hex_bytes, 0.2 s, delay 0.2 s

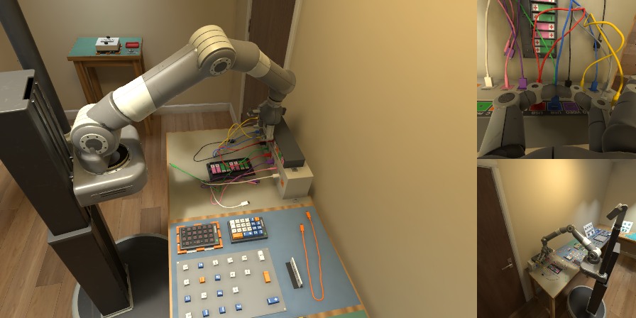R 154 762 987, -14 99 8, -23 -11 97, 0, tips 0 -12 159, 30 127 155, 0 7 161, -30 125 157. Base. Camera 1716, 4 68 73, 100 -7 0

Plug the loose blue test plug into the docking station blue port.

7FB80680080579A7ECFFF800800800800800800800800800800800800800800800
